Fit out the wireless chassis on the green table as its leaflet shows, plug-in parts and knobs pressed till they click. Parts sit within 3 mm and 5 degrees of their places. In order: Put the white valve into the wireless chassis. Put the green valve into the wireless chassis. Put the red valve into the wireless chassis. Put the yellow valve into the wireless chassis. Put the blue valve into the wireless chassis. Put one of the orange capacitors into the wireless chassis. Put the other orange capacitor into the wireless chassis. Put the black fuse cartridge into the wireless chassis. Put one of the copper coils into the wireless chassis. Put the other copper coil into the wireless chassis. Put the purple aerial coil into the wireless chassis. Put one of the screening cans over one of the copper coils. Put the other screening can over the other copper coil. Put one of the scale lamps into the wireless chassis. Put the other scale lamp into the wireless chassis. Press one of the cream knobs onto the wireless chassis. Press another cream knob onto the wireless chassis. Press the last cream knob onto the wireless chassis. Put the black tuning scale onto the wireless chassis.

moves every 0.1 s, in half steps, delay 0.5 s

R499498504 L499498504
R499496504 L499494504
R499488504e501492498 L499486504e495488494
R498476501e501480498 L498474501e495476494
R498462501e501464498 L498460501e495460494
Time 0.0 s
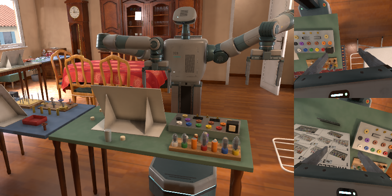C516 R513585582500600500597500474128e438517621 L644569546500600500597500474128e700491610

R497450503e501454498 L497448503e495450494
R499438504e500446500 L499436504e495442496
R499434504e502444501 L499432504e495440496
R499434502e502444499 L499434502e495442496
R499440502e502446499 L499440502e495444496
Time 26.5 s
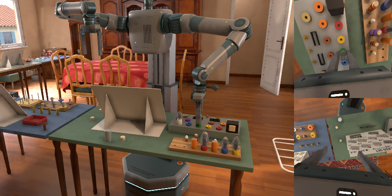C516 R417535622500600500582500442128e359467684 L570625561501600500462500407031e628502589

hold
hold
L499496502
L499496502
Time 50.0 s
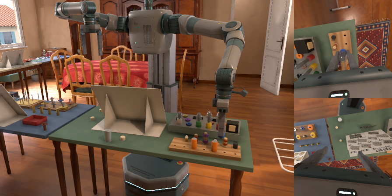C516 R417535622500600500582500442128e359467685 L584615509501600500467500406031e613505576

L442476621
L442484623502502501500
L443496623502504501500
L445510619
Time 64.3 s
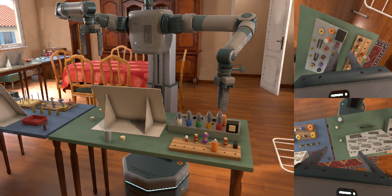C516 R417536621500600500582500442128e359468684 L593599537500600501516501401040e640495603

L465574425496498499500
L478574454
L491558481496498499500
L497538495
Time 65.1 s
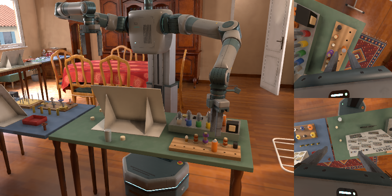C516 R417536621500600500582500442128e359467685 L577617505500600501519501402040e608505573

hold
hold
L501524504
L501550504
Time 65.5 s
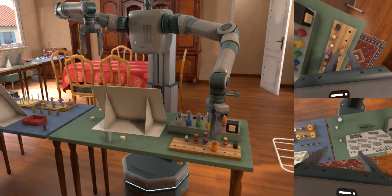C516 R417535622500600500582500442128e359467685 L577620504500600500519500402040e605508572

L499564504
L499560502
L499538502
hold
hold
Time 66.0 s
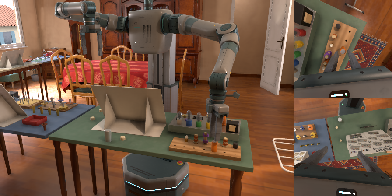C516 R417535622500600500582500442128e359467685 L577621504500600500519500402040e605508572

hold
hold
hold
L499498502500500500461
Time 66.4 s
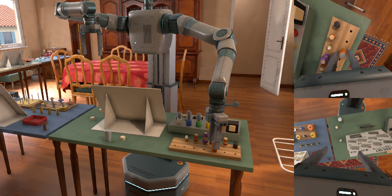C516 R417536622500600500582500442128e359467685 L577632504500600500519500402040e600515570

hold
hold
hold
L501486504
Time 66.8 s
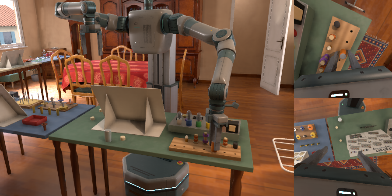C516 R417535622500600500582500442128e359467685 L577632504500600500519500402040e600515570

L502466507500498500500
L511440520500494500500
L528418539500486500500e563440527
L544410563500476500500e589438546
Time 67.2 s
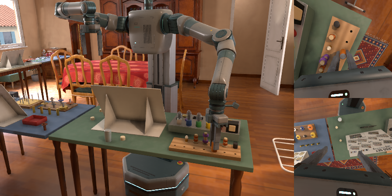C516 R417536622500600500582500442128e359467685 L577632504500600500519500402026e600515570

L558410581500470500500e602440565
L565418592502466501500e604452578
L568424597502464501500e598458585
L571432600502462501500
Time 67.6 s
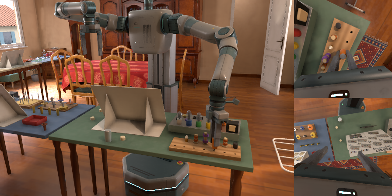C516 R417536621500600500582500442128e359467685 L578627505500600500521500402026e603512571

L572438602502462501500
L574446605502460501500
L577456608502460501500e574478605
L579470608502458501500e565482606
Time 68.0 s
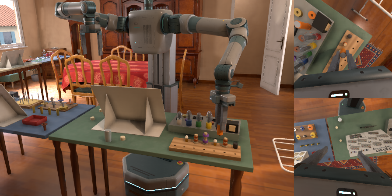C516 R417535622500600500582500442128e359467685 L588612518500600499538499407025e620501582

L579490608502458501500e560484601
L571516600502462501500e543488581
L556546581500470500500e525494549
L538568555500480500500
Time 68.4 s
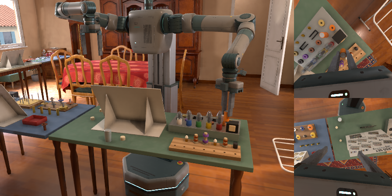C516 R417536622500600500582500442128e359467685 L600602535500600499558499418025e637495599

L520584531
L510576515500496500500
L502554507
L501528504
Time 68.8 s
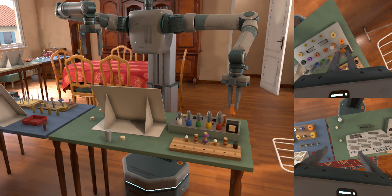C516 R417535622500600500582500442128e359468685 L613602552500600500575500434025e647492617

hold
hold
hold
hold
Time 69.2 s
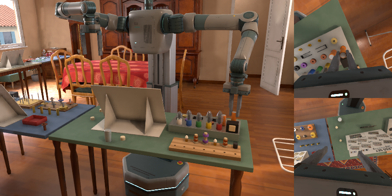C516 R417536622500600500582500442128e359468685 L617615557500600500579500439025e647493616

hold
L499504502
L501510504
L501520504
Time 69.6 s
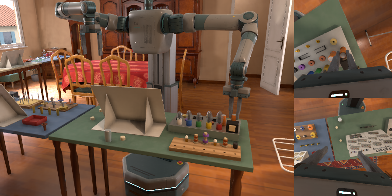C516 R417535622500600500582500442128e359468685 L617618558500600500579500439025e646493614

L499524504
L499516504
L499504504
hold
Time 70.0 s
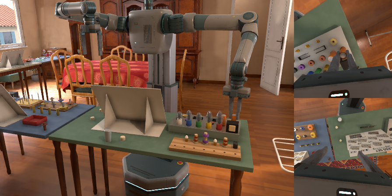C516 R417536622500600500582500442128e359468685 L617618557500600500579500439026e646493614

L499498504
hold
hold
L499498504500500500515
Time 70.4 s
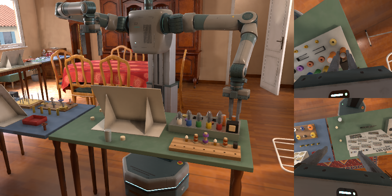C516 R417535622500600500582500442128e359468684 L617620557500600500580499439025e645494612

L499498504500500500512
hold
L499496504
hold
L499492502
L499476502
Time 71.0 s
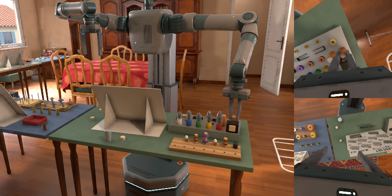C516 R417535622500600500582500442128e359468685 L618620557500600500579500439025e645494613

L498456499e510496522
L496444486500504500500e509500519
L491444468500510500500
L480458434500520500500
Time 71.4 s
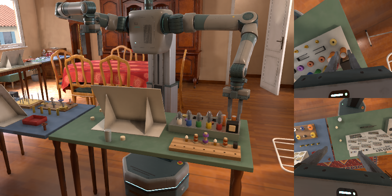C516 R417535622500600500582500442128e359468685 L617620558500600500579500439037e645493613

L471474406500526500500
L466490386500532500500
L464502379500534500500
L466514380500536500500
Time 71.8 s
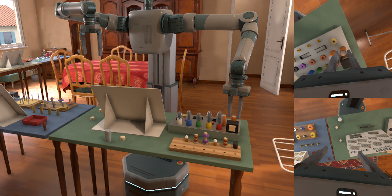C516 R417536622500600500582500442128e359468685 L617615557500600500579500439037e647493616

L466522382498536499500
L466534386498534499500
L469544393498530499500e398534400
L477552421499522498500
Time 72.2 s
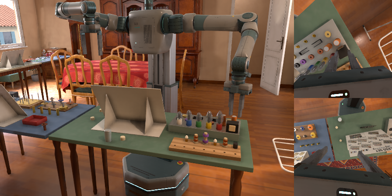C516 R417535622500600500582500442128e359468685 L613610543500600500570500429037e643495608

L486550448497514497500
L494540477
L500526494
L501512502498502499500
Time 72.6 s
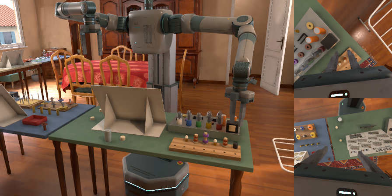C516 R417535622500600500582500442128e359468685 L607613522499600501554501416037e630499590

hold
hold
hold
L499522502
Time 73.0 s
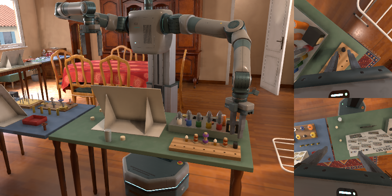C516 R417536621500600500582500442128e359467685 L604622511500600501545501410037e617505579

L499548504
L501562504
L501556502
L501536502
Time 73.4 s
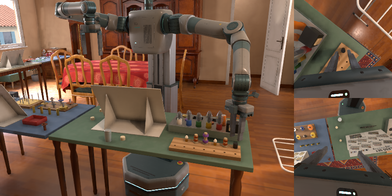C516 R417535622500600500582500442128e359467685 L604624511500600500544500410037e616506579

hold
L499502504
hold
hold
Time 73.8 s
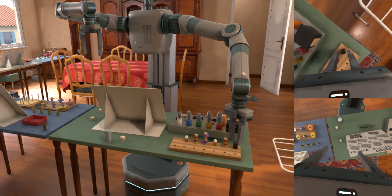C516 R417535622500600500582500442128e359468685 L604631511500600501544500410037e613510577

hold
L499498502500500500463
hold
L499496504
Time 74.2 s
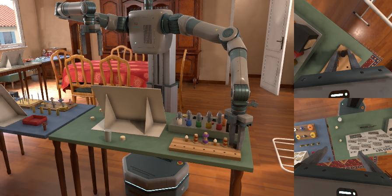C516 R417536622500600500582500442128e359467685 L604636511500600500544500410037e610513576

hold
L499482504
L499456504
L492430512
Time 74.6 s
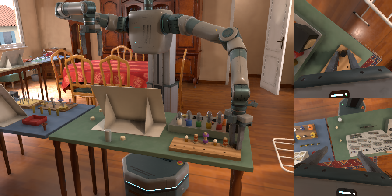C516 R417535622500600500582500442128e359467685 L604636511500600500544500410021e610513576

L478414531
L462408553
L443412575500502500500
L432418591
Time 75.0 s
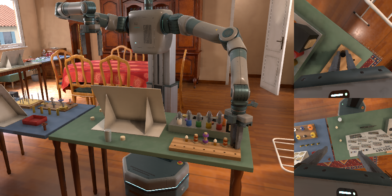C516 R417536622500600500582500442128e359468685 L604635511500600500544500410021e611513576

L424428599
L422436604501502502500
L417442607
L418450610502502501500
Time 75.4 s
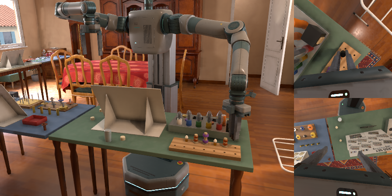C516 R417536622500600500582500442128e359467685 L601623515501600500544500410021e619504581

L416454611502502501500
L415462613504504501500
L413468614
L412478616
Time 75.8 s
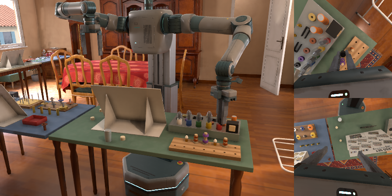C516 R417535622500600500582500442128e359468685 L589610530501600499543499410021e630498591

L412486616502502501500
L412498616
L412512616502504501500e458512450
L418536610e440516435
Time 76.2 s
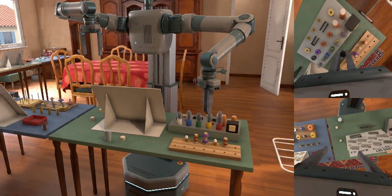C516 R417535622500600500582500442128e359468685 L575602548500600499542499409021e635496596

L427560595
L445580576
L464594552
L481584530
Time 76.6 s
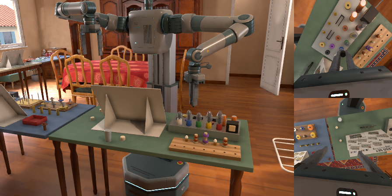C516 R417535622500600500582500442128e359468685 L561600567500600499540499409021e633497594

L492560514
L498532506
hold
hold
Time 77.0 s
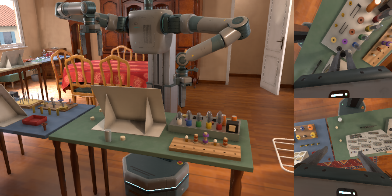C516 R417536622500600500582500442128e359468684 L548609583501600500539500408021e622501583

hold
L499498502
hold
hold
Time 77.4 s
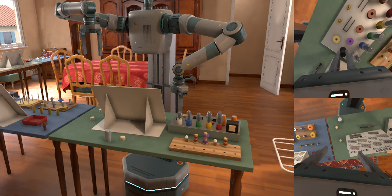C516 R417536622500600500582500442128e359467684 L546621587500600501539500408021e616506579

L501506504
L501514502
L499520502
L499522502
L499526504
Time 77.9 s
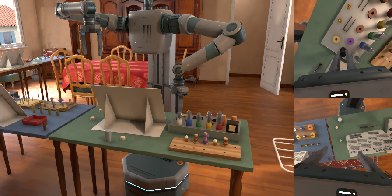C516 R417536622500600500582500442128e359467684 L546621587500600500539500408021e616506578

L499528504
L499516502
L499504502
L499498502
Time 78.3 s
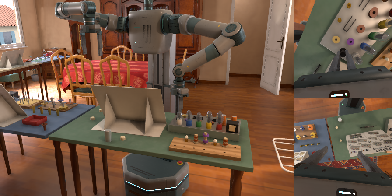C516 R417535622500600500582500442128e359467684 L546624587500600501539500408021e615507578

hold
hold
hold
L499496502498502499515
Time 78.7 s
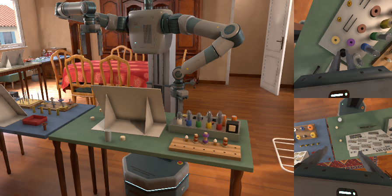C516 R417535622500600500582500442128e359467684 L546627587501600500539500408021e613509577

L499496502500502500514
hold
L499496504500500500500
hold
L499492504
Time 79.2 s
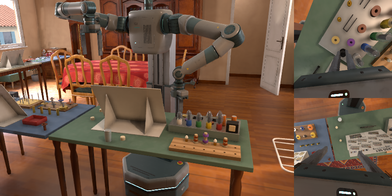C516 R417535622500600500582500442128e359467684 L546627587500600500539500408021e613509577

L499472502
L500444500
L502410492
L506390479500502500500
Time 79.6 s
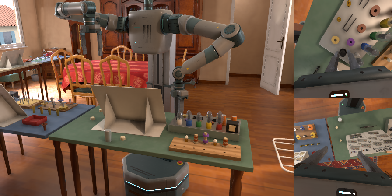C516 R417535622500600500582500442128e359467684 L546626586500600500539500408035e614509577

L513394449500506500500
L519414420500508500500
L525444393500510500500
L530468375500512500500
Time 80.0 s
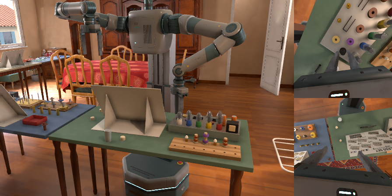C516 R417536622500600500582500442128e359467684 L546621586500600500539500408035e615507578

L530492367500512500500e494488492
L530508367498514499500e479492479
L530522369498514499500
L531532372498512499500
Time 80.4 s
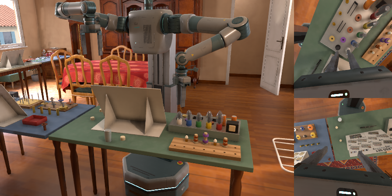C516 R417535622500600500582500442128e359467684 L548604577500600500536500407035e623500584

L532542374498512499500
L530552382498512499500
L523560405496510499500
L517564434
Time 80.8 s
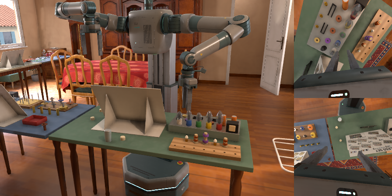C516 R417536622500600500582500442128e359468684 L553604554500600501528501404035e624498584

L508552465496504499500
L504536487
hold
L501506502
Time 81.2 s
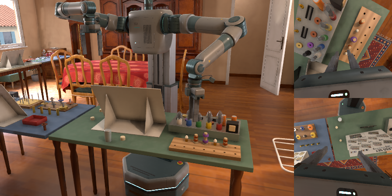C516 R417535622500600500582500442128e359467685 L558611533500600502521502402035e617499579

hold
hold
hold
hold
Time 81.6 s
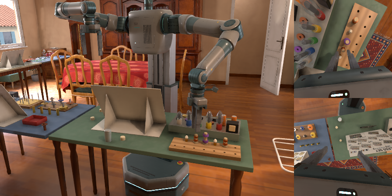C516 R417536622500600500582500442128e359467685 L560620526500600500519500402035e611503574

L499514502
L501532502
L501552502e470520483
L499562502
L499556502
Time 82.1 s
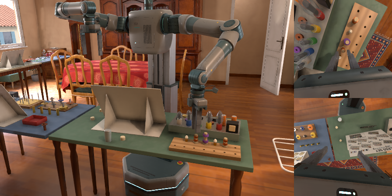C516 R417535622500600500582500442128e359467685 L560621526500600500519500402035e610503574

L499542504
L501522504
hold
L499500502
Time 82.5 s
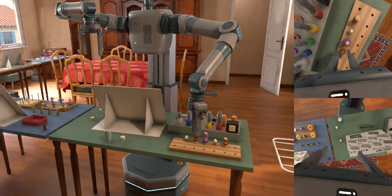C516 R417535622500600500582500442128e359468685 L560627526500600500519500402035e608505573

hold
hold
hold
L499498504500500500466
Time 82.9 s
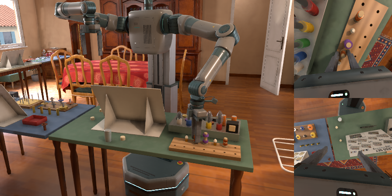C516 R417536622500600500582500442128e359468685 L560634526500600500519500402035e605509571

hold
hold
hold
L501484502
L501460502
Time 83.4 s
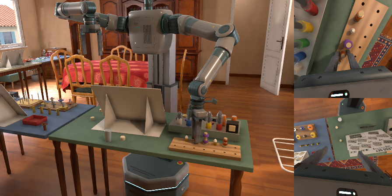C516 R417535622500600500582500442128e359468685 L560634526500600500519500402035e604509571

L502432513
L507414533
L516406561
L520402581500502500500
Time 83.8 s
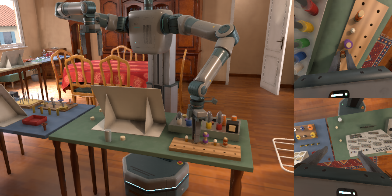C516 R417535622500600500582500442128e359468685 L560634526500600500519500402021e604509571

L525406595502504501500
L528412606502504501500
L530422613502504501500
L530432619502504501500
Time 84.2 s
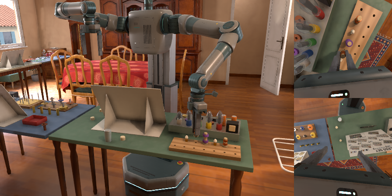C516 R417536622500600500582500442128e359468685 L561624529500600500519499402021e610505574

L533452622502504499500
L533476622502504499500
L530512613
L523548594502504501500
